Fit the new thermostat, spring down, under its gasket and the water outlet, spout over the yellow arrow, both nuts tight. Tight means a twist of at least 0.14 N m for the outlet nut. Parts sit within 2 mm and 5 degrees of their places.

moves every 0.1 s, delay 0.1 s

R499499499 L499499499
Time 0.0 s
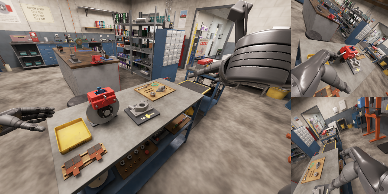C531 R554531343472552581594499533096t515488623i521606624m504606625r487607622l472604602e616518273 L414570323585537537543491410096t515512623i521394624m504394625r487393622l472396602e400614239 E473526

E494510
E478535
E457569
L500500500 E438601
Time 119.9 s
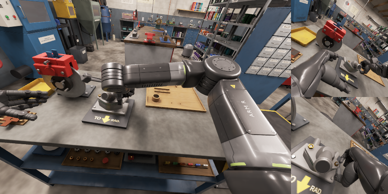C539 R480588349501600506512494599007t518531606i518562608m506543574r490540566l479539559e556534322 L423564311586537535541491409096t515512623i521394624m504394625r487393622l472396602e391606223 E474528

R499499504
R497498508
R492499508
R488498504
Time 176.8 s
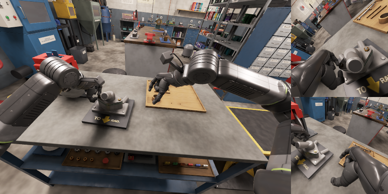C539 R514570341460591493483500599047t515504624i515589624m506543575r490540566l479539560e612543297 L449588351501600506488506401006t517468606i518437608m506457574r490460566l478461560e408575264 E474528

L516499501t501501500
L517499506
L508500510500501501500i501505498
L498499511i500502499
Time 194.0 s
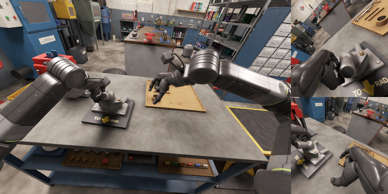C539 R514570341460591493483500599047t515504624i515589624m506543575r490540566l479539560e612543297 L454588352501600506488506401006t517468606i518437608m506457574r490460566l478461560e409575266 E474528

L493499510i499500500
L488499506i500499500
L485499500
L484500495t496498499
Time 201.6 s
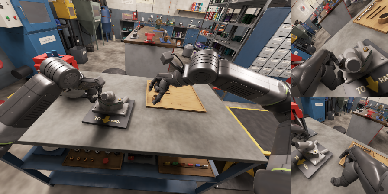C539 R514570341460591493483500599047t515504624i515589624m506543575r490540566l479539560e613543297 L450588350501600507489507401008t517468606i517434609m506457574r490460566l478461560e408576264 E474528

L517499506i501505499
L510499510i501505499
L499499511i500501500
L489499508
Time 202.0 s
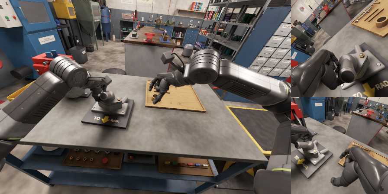C539 R514569341459591493483500599047t515504624i515589624m506543575r490540566l479539560e612543297 L454587353501600506488506401006t518469606i518438608m506457574r490460566l478461560e410574266 E474528

L485499503
L484499497t498499500
L485500491t495498500
L489501487
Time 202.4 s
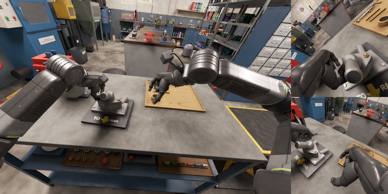C539 R514570341460591493483500599047t515504624i515589624m506543575r490540566l479539560e611543298 L451587354501600506487507401008t524470607i518438608m506457574r490460566l478461560e410574267 E474528

L497500486t494498499
L509499489t499500499
L514498494
L517499501t501501500
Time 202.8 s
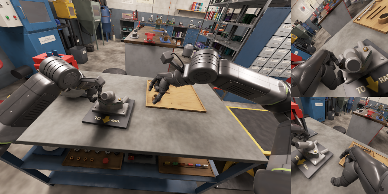C539 R514570341460591493483500599047t515504624i515589624m506543575r490540566l479539560e613543297 L450587350501600507489507401007t517468606i517434609m506457574r490460566l478461560e408575264 E474528

L517499506
L509500510i501505498
L498499512i500502499
L489499508i500501500
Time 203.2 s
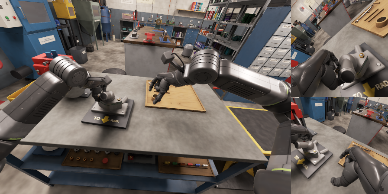C539 R514569341459591493483500599047t515504624i515589624m506543575r490540566l479539560e612543297 L454587353501600506488506401007t517469606i518438607m506457574r490460566l478461560e410574267 E474528

L486499503i500499500
L484499497
L485500491t495498499
L489500487
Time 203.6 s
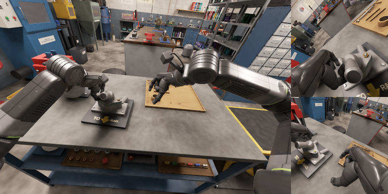C539 R513570341460591493483500599047t515504624i515589624m506543575r490540566l479539560e611543298 L450587354500600506488506401008t520470607i518437607m506457574r490460566l478461560e408574266 E474528

L498500486t495498499
L509498490t499500500
L514498495t501500500
L517498501i500503500
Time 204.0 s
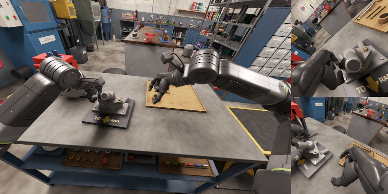C539 R514570341460591493483500599047t515504624i515589624m506543575r490540566l479539560e613543297 L451587350501600507489507401008t517469606i517434609m506457574r490460566l478461560e408576264 E474528

L515499506i501505499
L504500510
L497499511
L490499508i500499500
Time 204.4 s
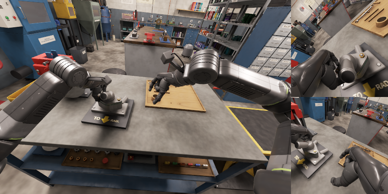C539 R514569341460591493483500599047t515504624i515589624m506543575r490540566l479539560e612543297 L454587353501600506488506401006t518469606i518438608m506457574r490460566l478461560e411575267 E474528

L487498503i500499500
L485499497t498498500
L485500491t495498499
L489501488e488502492
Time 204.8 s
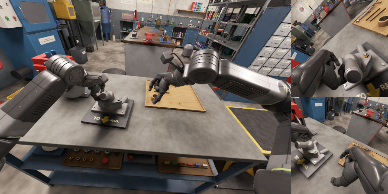C539 R514570341460591493483500599047t515504624i515589624m506543575r490540566l479539560e611543297 L451587354501600506487506401008t523470607i518437608m506457574r490460566l478461560e410574267 E474528

L497500487t495498499
L509498489t499500500
L515498494t501500500
L517499501i500502499
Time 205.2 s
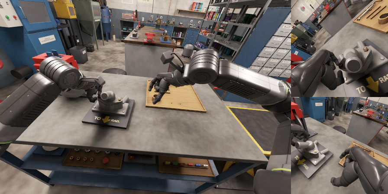C539 R514570341460591493483500599047t515504624i515589624m506543575r490540566l479539560e613543297 L450587350501600507489507401008t516468606i517434609m506457574r490460566l478461560e407575264 E474528

L515499506t501500500i501505498
L503500510
L497499511i500501500
L490499508
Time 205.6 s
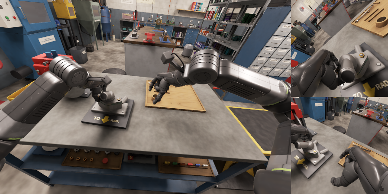C539 R514570341460591493483500599047t515504624i515589624m506543575r490540566l479539560e612543297 L454588353501600506488506401006t518469606i518438607m506457574r490460566l478461560e410574266 E474528

L487498503
L485499497
L485500492t495497499
L487500493
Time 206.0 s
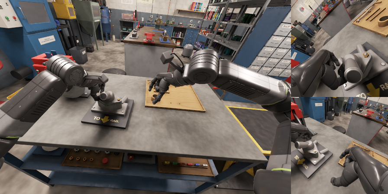C539 R514570341460591493483500599047t515504624i515589624m506543575r490540566l479539560e611543297 L451587354501600506487506401008t523471607i518438608m506457574r490460566l478461560e409574267 E474528

Lt495497499
Lt499500500
L502498498t501501500
hold
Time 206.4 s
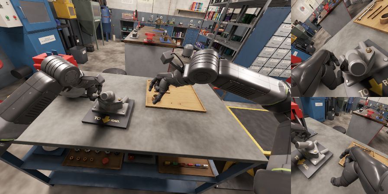C539 R514570341460591493483500599047t515504624i515589624m506543575r490540566l479539560e612543297 L449587353501600506488506401006t516468606i518438608m506457574r490460566l478461560e408574265 E474528

L500499496
L501499491
L505499490500499500500
L510498492
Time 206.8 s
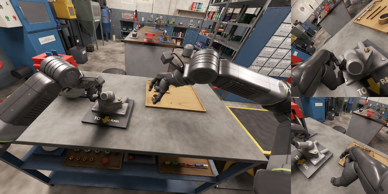C539 R514570341460591493483500599047t515504624i515589624m506543575r490540566l479539560e612543297 L449587351501600507488507401007t517469606i518437608m506457574r490460566l478461560e408575264 E474528

L514499498
L516499503
L509500508i501505498
L501499511i500502499
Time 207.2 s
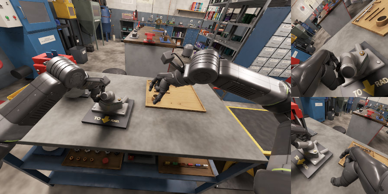C539 R514570341460591493483500599047t515504624i515589624m506543575r490540566l479539560e612543297 L454587351501600506489506401007t517469606i518437608m506457574r490460566l478461560e409575266 E474528

L493499510
L488499506i500499500
L485499500
L484500495t496497499
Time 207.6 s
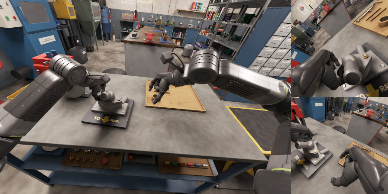C539 R514569341460591493483500599047t515504624i515589624m506543575r490540566l479539560e612543298 L452587355501600506488506401009t522471607i518438607m506457574r490460566l478461560e411574267 E474528

L487500490
L491500487t493497498
L505499487t498499499
L512498491t500501500
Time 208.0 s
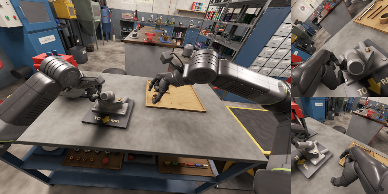C539 R514570341460591493483500599047t515504624i515589624m506543575r490540566l479539560e612543297 L449588351501600506488506401006t517468606i518437607m506457574r490460566l478461560e408575264 E474528

L515498498
L517499504i500503499
L510500508t501500500i501505499
L501499511
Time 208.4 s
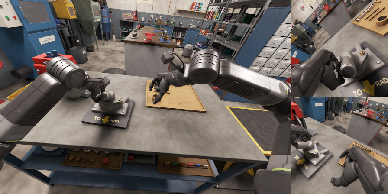C539 R514570341460591493483500599047t515504624i515589624m506543575r490540566l479539560e612543297 L454587352501600506488506401007t517469606i518437608m506457574r490460566l478461560e410575266 E474528

L492499510i500501500
L487498506
L485499500i500499500
L484500495t496498499
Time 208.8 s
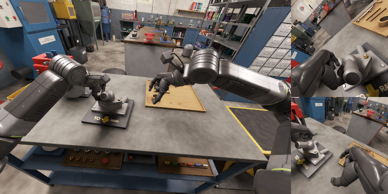C539 R514570341460591493483500599047t515504624i515589624m506543575r490540566l479539560e611543297 L452587355501600506488506401008t523471607i518438608m506457574r490460566l478461560e410574267 E474528

L487500490t494497499e488501492
L491500487t493497499
L504499487
L513498491t499500500
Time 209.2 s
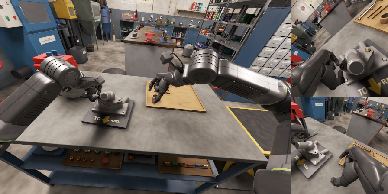C539 R514570341460591493483500599047t515504624i515589624m506543575r490540566l479539560e612543297 L449588351501600506489506401006t517468606i518437608m506457574r490460566l478461560e408575264 E474528

L515498498t501501500
L516499504i501503499
L508500508i501505498
L500499511i500502499
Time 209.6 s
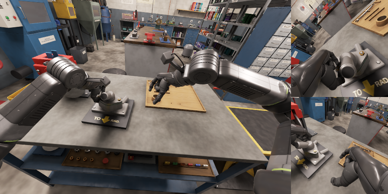C539 R514570341460591493483500599047t515504624i515589624m506543575r490540566l479539560e612543297 L454588352501600506488506401007t518469606i518437608m506457574r490460566l478461560e410574266 E474528

L493499510i500501500
L488498506
L485498500
L485499495t496497499
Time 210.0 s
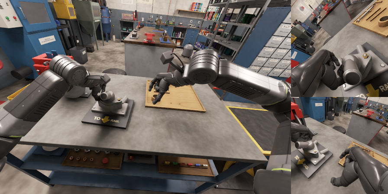C538 R514570341460591493483500599047t515504624i515589624m506543575r490540566l479539560e612543298 L452587355501600506488506401009t522471607i518438608m506457574r490460566l478461560e411574267 E474528

L487500490
L493500487t493496498
L505499487t498499499
L512498491t500501500
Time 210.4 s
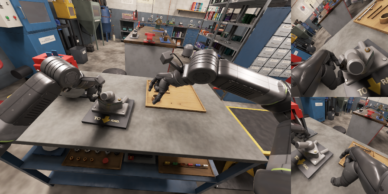C539 R514570341460591493483500599047t515504624i515589624m506543575r490540566l479539560e612543297 L450588351501600507489507401006t516468606i518437608m506457574r490460566l478461560e408575264 E474528

L515498498
L516499504
L509500508t501500500
L501499511
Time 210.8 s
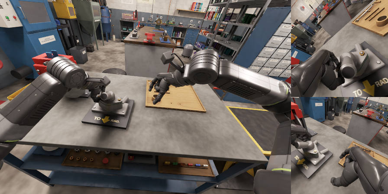C539 R514570341460591493483500599047t515504624i515589624m506543575r490540566l479539560e612543297 L454587352501600506489506401007t517469606i518437608m506457574r490460566l478461560e409575266 E474528

L493499510
L488499506
L485499500
L484500494t496497499
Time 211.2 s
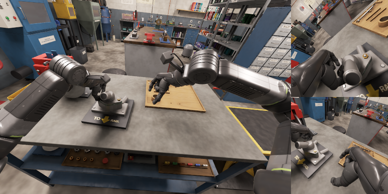C538 R514570341460591493483500599047t515504624i515589624m506543575r490540566l479539560e612543298 L452587355501600506488506401009t522472607i518438608m506457574r490460566l478461560e411574267 E474528

L487500490t494496499
L494500487t495496498
L506498487t499499500
L512497491t501500500
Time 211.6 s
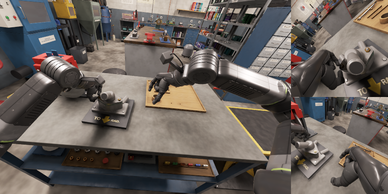C539 R514570341460591493483500599047t515504624i515589624m506543575r490540566l479539560e612543297 L449588351501600506488506401006t516468606i518438608m506457574r490460566l478461560e408575264 E474528

L515498498i500501500
L515499504i501504498
L508500508
L500498511
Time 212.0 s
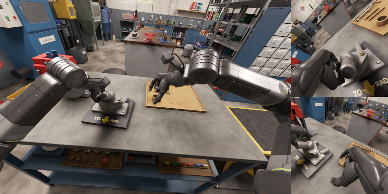C539 R514570341460591493483500599047t515504624i515589624m506543575r490540566l479539560e612543297 L454588352501600506489506401006t518468606i518437608m506457574r490460566l478461560e410575266 E474528

L493499510
L488499506i500499500
L485500500
L484500495t496497499e489500494
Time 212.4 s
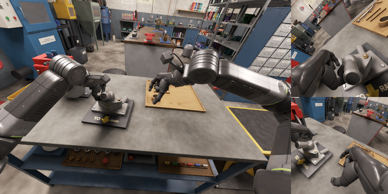C538 R514570341460591493483500599047t515504624i515589624m506543575r490540566l479539560e611543298 L452587355501600506488506401009t523471608i518437607m506457574r490460566l478461560e410574267 E474528

L488500490t494496498
L494500487t494496498
L506499487t499499499
L512498491t501501500
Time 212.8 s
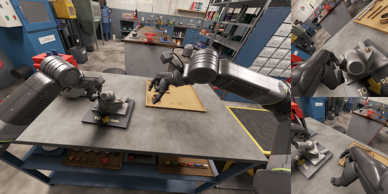C539 R514570341460591493483500599047t515504624i515589624m506543575r490540566l479539560e612543297 L449588351501600506488506401005t516467606i518437607m506457574r490460566l478461560e408575264 E474528

L515498498i500501500
L514499504i501505499
L507500509
L500499512
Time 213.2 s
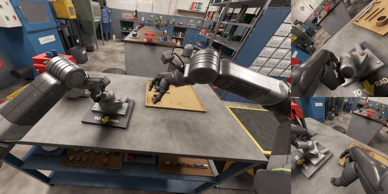C539 R514569341460591493483500599047t515504624i515589624m506543575r490540566l479539560e612543297 L454587351501600506488506401007t518469606i518437608m506457574r490460566l478461560e409575266 E474528

L494499510i499500500
L488499505i500499500
L485499500
L484500495t496497499
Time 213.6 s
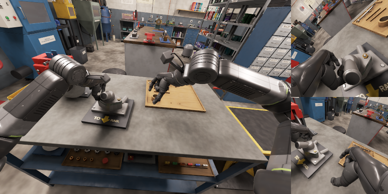C539 R514569341460591493483500599047t515504624i515589624m506543575r490540566l479539560e612543298 L452587355501600506488506401009t522471608i518437608m506457574r490460566l478461560e411574267 E474528

L487500493t494496498
Lt494496498
Lt499499500
Lt501501500
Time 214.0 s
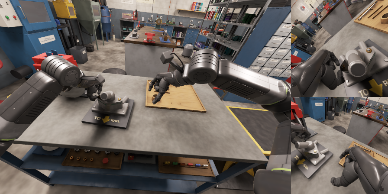C539 R514570341460591493483500599047t515504624i515589624m506543575r490540566l479539560e612543297 L449588353501600506488506401005t516467606i518437608m506457574r490460566l478461560e409574265 E474528

hold
Lt501501500
hold
L502498499500497500500t500502500i499499500
L507497499500490500500
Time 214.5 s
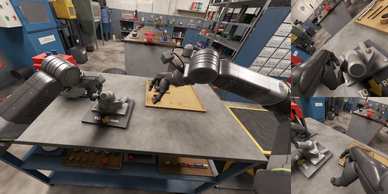C539 R514569341460591493483500599047t515504624i515589624m506543575r490540566l479539560e612543297 L449587353501600506488506401007t517469606i518437608m506457574r490460566l478461560e408574265 E474528

L509496499500485500500
L507497498500483500500
L502498498500483500500
L499499498500482500500
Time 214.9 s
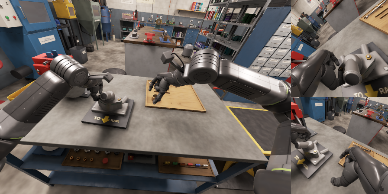C539 R514569341460591493483500599047t515504624i515589624m506543575r490540566l479539560e612543297 L452587353500600506505506400009t517470606i518436608m506457574r490460566l478461560e411574267 E474528

L499499499500482500500
L499500498500483501500
L500501498500487501500e507495505
L500500498500493500500
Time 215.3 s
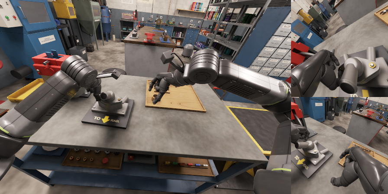C539 R514569341460591493483500599047t515504624i515589624m506543575r490540566l479539560e612543297 L452587353498600506531506405009t517470606i518436608m506457574r490460566l478461560e415573269 E474528

L499499499
hold
hold
Lt500498500i500503500
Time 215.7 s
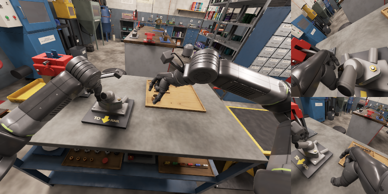C539 R514569341460591493483500599047t515504624i515589624m506543575r490540566l479539560e612543297 L451587353498600506535506406009t517470606i518436608m506457574r490460566l478461560e415572270 E474528

Lt500495500i501505500
Li501505500
Li501505500
Lt500502500i500505500
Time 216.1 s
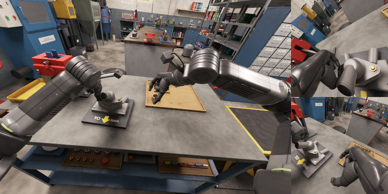C539 R514569341460591493483500599047t515504624i515589624m506543575r490540566l479539560e612543297 L451587353498600506535506406003t517467607i519441608m506457574r490460566l478461560e415572270 E474528

L499499500i500505500
Lt501497498i501504498
Lm500500498r500500499l501500499
Lt501494498i501503498r500500498l501500498
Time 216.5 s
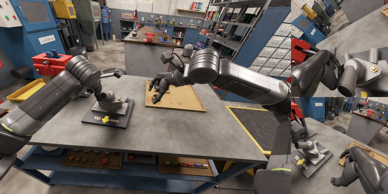C539 R514569341460591493483500599047t515504624i515589624m506543575r490540566l479539560e612543297 L451587353498600505535506406003t517468607i519444608m506457574r490460566l478461560e415572270 E474528

Li500505498m500500497
Lt500495497i500506497r500499498l500500498
L500499499500501500500t500494497i501506497m500500498r500499498
hold
Lt501493496i502507496m500500498l500499499
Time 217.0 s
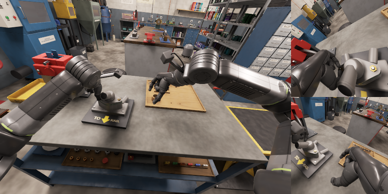C539 R514569341460591493483500599047t515504624i515589624m506543575r490540566l479539560e612543297 L451587353498600506534506406002t517467607i519443608m506457571r490459563l479461557e415572270 E474528

hold
Lt501492495i501509495r500500499l500499499
L500500499500501500500
Lt501490494i501510494m500500499r500500498l500500499
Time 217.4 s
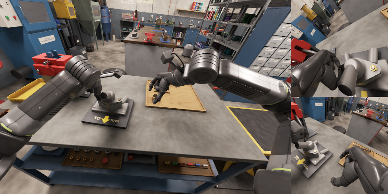C539 R514569341460591493483500599047t515504624i515589624m506543575r490540566l479539560e612543297 L451587353498600506534506406002t518467607i519443608m506457569r490459562l478460556e415572270 E474528

hold
L499500499500501500500
Lt501488493i502511493m500499499l501500499
hold
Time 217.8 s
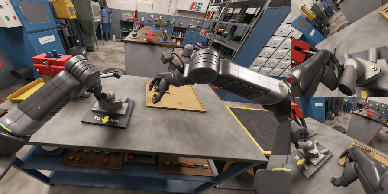C539 R514569341460591493483500599047t515504624i515589624m506543575r490540566l479539560e612543297 L451587353498600505532506406002t517467607i518443608m507457568r490459560l478460555e415572270 E474528

Lt502487493i503512493r500499499
L499499499500501500500
Lt502486492i503514492m500500499l500500499
hold
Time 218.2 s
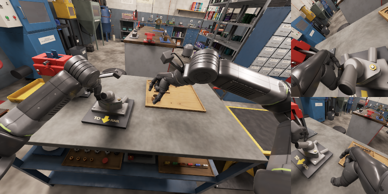C539 R514569341460591493483500599047t515504624i515589624m506543575r490540566l479539560e612543297 L451587353498600505531506405002t517467607i518443608m507456567r490458560l479460554e415572269 E474528

Lt502485491i503514491r500500499
Lt502484490i503515490m500500499
L500500499
L500500499501502500500t502483489i503516489m500500499l500499499
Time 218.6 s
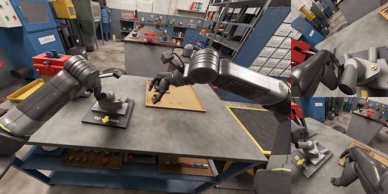C539 R514569341460591493483500599047t515504624i515589624m506543575r490540566l479539560e612543297 L451587353498600505531506405002t518467607i519444608m507456566r490458559l479460553e415572269 E474528

L500500499501506500500
L500500500501510500500t502482488i503517488m500500499r499499499
L500500500500511500500
L500500500500511500500t502481488i503518488
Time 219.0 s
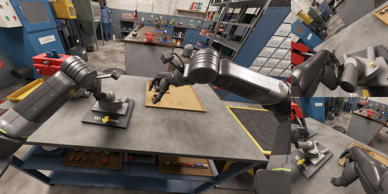C539 R514569341460591493483500599047t515504624i515589624m506543575r490540566l479539560e612543297 L451587353498600507523507403002t517467607i519443608m507456565r490458558l478459553e414573269 E474528

L500500500500512500500t503480487i504518487m500500499r500500499l500500499
L500500500500512500500
L500500500500512500500t503479486i504519486
L499500500500512500500
